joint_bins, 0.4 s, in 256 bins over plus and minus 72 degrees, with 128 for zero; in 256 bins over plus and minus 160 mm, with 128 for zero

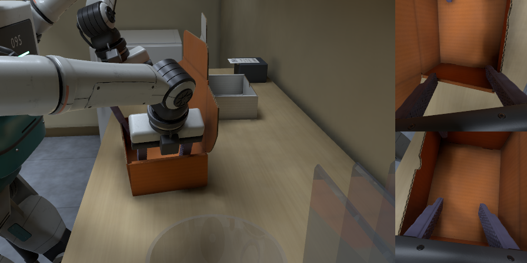R joints 106 45 -113 98 -52 61 -64, 449 -112 19, -11 50 -86, 97 22 0, 71. L joints 127 10 -112 114 -81 73 30, 408 34 68, 35 13 -93, -86 -36 -37, 96. Torso joints 274. Base. Camera 503 -768 401, 3 91 -41, 100 -3 0

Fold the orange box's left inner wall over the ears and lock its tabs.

128 128 128 129 128 128 128 141 130 133 130 127 130 130 118 189 128 128 128 128
